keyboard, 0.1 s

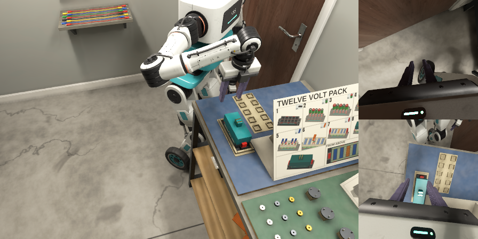R 197 628 686, -3 99 14, 97 0 26, 60. L 389 1302 1386, 0 100 0, 4 0 -100, 30. Base. Camera 1672, 0 74 67, 100 0 0

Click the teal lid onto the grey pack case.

esc
